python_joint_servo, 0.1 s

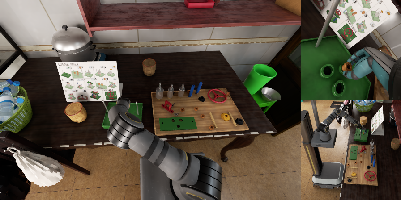R joints -64 66 -39 85 67 11 -18, 531 302 801, 0 3 -100, 99 16 0, 26, tips 11 19 104, 18 58 106, 3 58 105. Torso joints 577. Base. Camera 15 155 1542, 61 -4 -79, -7 -100 0
arm.servo_j([-1.117, 1.150, -0.680, 1.487, 1.175, 0.194, -0.306])
arm.gripper.move(0.026)
arm.move_thumb(0.011, 0.019, 0.104)
arm.move_index(0.018, 0.058, 0.106)
arm.move_middle(0.003, 0.058, 0.105)
torso.move(0.577)
base.move(0.000, 0.000, 0.000)

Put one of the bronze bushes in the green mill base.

arm.servo_j([-1.136, 1.129, -0.707, 1.502, 1.159, 0.216, -0.289])
arm.gripper.move(0.034)
arm.move_thumb(0.012, 0.016, 0.104)
arm.move_index(0.018, 0.063, 0.105)
arm.move_middle(0.003, 0.062, 0.104)
